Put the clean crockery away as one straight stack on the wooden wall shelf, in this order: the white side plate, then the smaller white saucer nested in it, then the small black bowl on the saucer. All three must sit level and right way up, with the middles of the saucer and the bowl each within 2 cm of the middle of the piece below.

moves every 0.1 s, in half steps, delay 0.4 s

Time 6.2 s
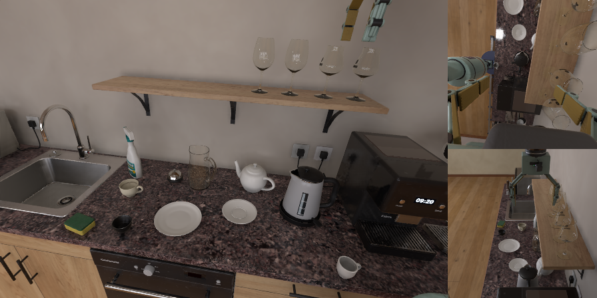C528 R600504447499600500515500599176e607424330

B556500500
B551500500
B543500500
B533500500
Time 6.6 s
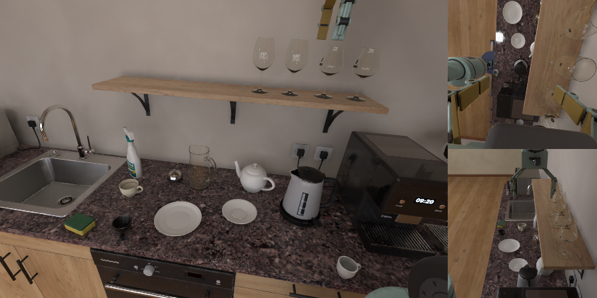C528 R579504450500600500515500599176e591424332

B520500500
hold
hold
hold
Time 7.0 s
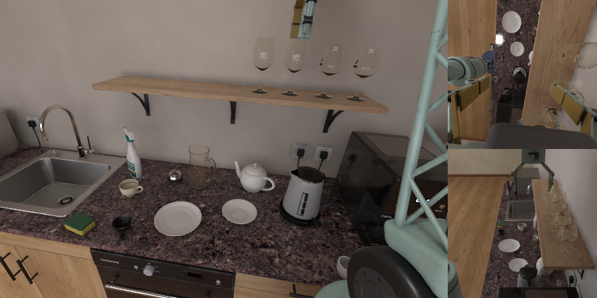C528 R557504454501600500515500599176e565424336

hold
hold
hold
R488518492500500500460
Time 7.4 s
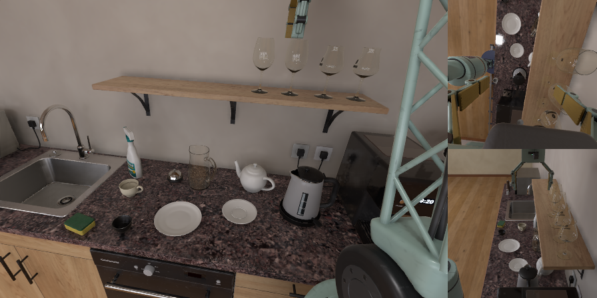C528 R556504454500600500515500599176e563424336

R475538484500500500460
R462560474500500500460
R453574468500500500460
R446582465500500500460
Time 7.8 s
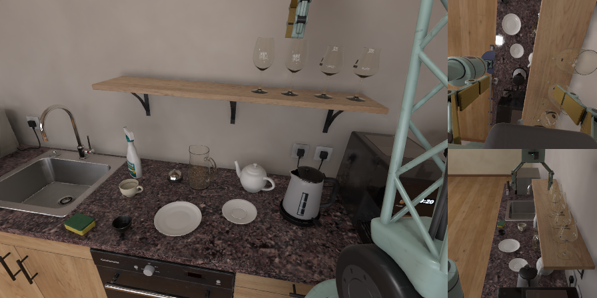C528 R555505454500600500515500599176e563424336

R444582463502500501460
R444582463501500502460
R445584461501500502460
R444584463506500502460
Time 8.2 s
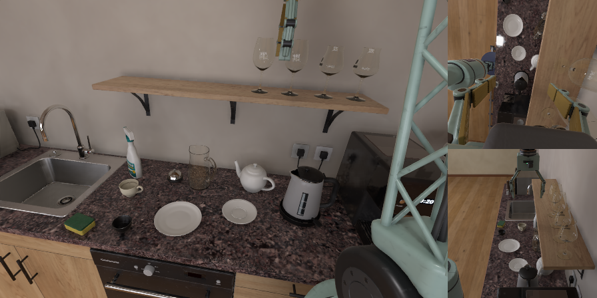C528 R544521447501600500515500599135e561423331

R444584463512500501460
R447582462515500500460
R446582463516500501460
R444584463518498501470
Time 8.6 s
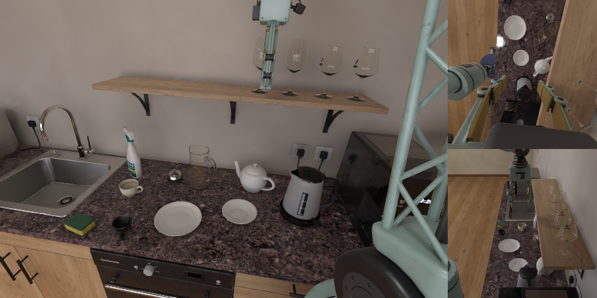C528 R532540439502600502515498599079e558422327

R445582461520498502500
R444582463521500500500
R446582465521500500500
R451576467518500501500
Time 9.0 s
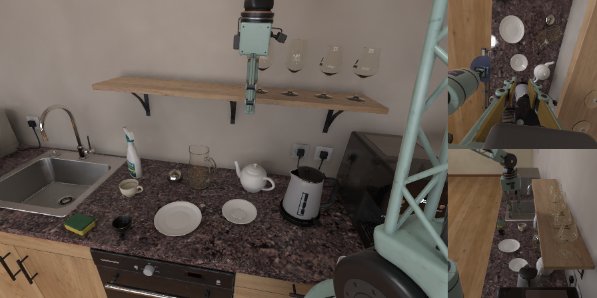C528 R522557432504599512515487598028e556421323

R456566471518500501500
R460560474516498501500
R464554475512498501500
R468548480512500501500
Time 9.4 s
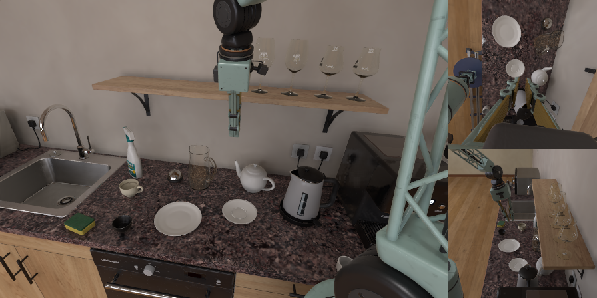C528 R508577423506595530514470594020e551421320

R470548481512500501500
R469548478510498501500
R471548479511498499500
R470546481513500500500
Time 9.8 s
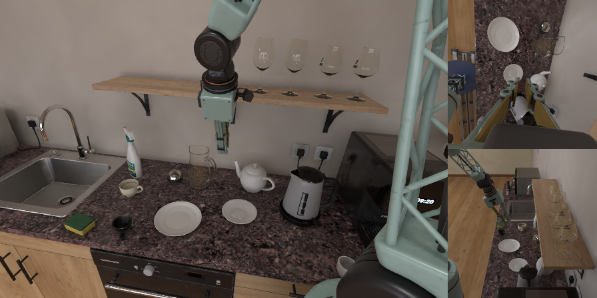C528 R501588418507592540514460590020e545422323

R468548480513500500500
R469550478513500500500
R464554479513500500500
R462556479513500500500
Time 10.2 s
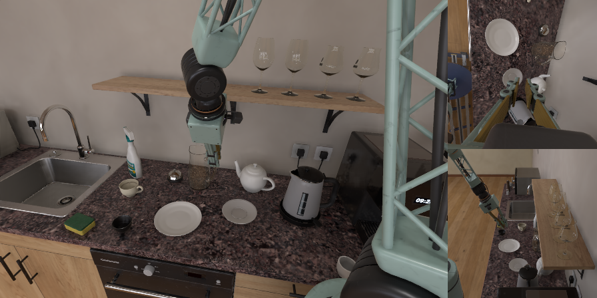C528 R495599414508587549513451586020e535425327

R461560476515500498500
R460564474517498499500
R456564473517498499500
R460564474515500498500
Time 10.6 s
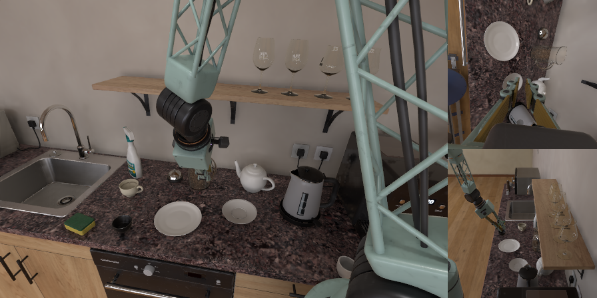C528 R487610409510581557512442580020e518431333

R457564475515500498500
R457564475515500498500
R459564476515500498500
R459564476515498498500
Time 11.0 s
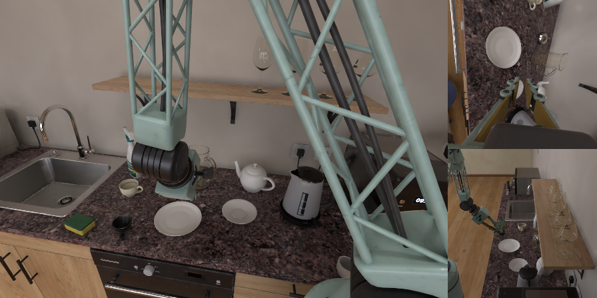C528 R477626403511572569511430571020e483448337

R459566476513498500500
R457568475513500500500
R455572474513500498500
R450578473513498498500
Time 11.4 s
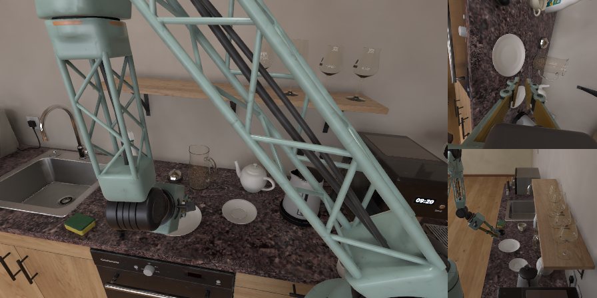C528 R467640397512563577509422562020e455469333

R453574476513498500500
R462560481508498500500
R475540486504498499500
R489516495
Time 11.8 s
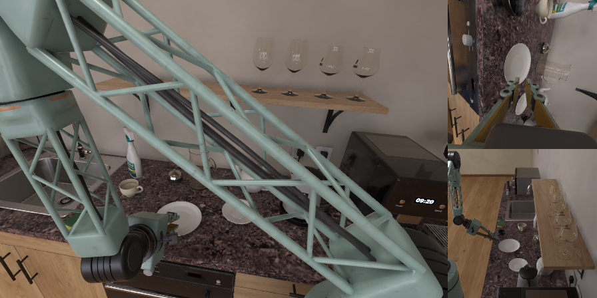C528 R457656392514554583508416553020e432493324

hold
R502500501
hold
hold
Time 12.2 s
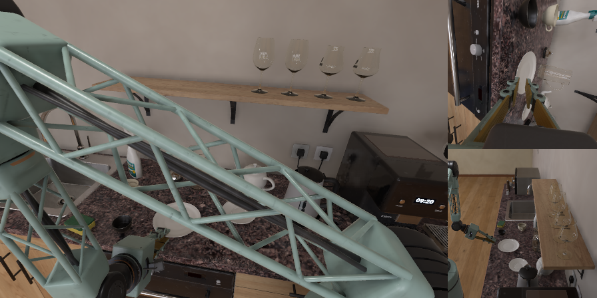C528 R452665389514549586507413548020e423506319

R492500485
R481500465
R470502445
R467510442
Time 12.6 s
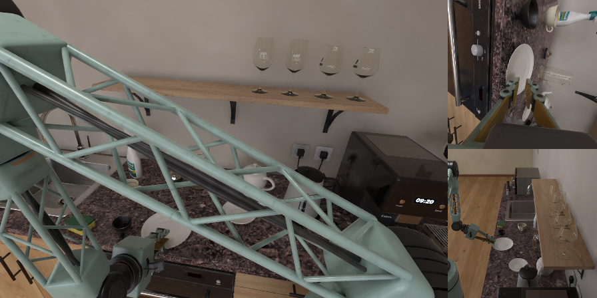C528 R452665389513550586507413549020e423506319

R475530472
R491546510
R499540531
R504522528
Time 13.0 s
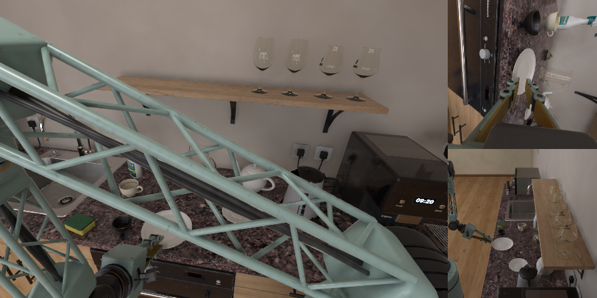C528 R447666380513550586507413549020e422506311

R503510524
R504508522
R503506520
R503504520
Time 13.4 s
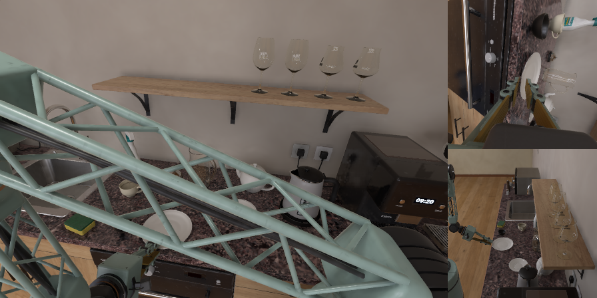C528 R445673381514549586507413549020e418514309

R502504513
hold
hold
R500500500500500500480
